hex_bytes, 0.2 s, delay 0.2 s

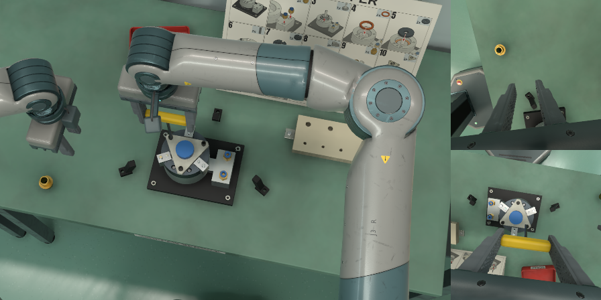R -98 1087 426, 0 100 0, -98 0 19, 79. L -295 1169 415, 0 100 0, 20 0 98, 36. Base. Camera 1328, 1 95 32, 100 -1 0

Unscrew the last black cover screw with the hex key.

87673C83080A803C0E764800800800800800800B87800800800
